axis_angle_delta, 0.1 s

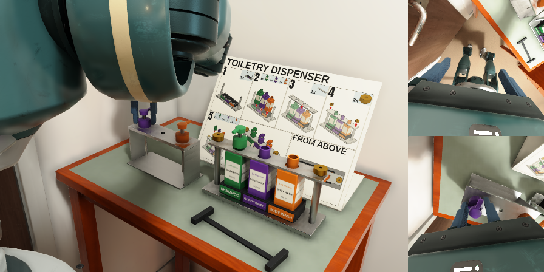R 585 -44 888, 1 1 -100, 1 -100 -1, 36. L 279 74 1137, 0 0 -100, 0 -100 0, 110. Base. Camera -291 -303 1257, 90 10 -42, 12 -99 1

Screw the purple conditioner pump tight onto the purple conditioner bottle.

right position: 0.0 0.0 0.0; gripper: 2.6
base: 0.0 0.0 0.0
